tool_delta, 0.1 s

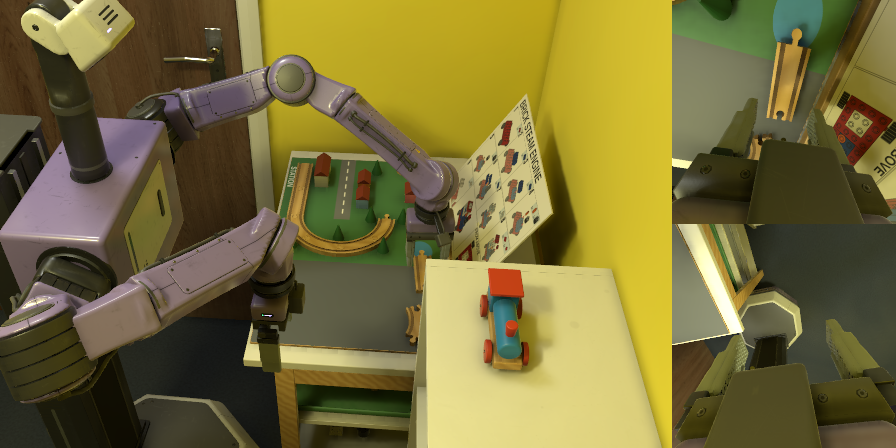R -99 890 756, 0 100 0, -11 0 -99, 94. L 185 1071 1128, 0 100 0, 100 0 -2, 60. Base. Camera 1882, 0 65 76, 100 1 0

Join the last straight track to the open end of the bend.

L500500503500500500500 B500500500
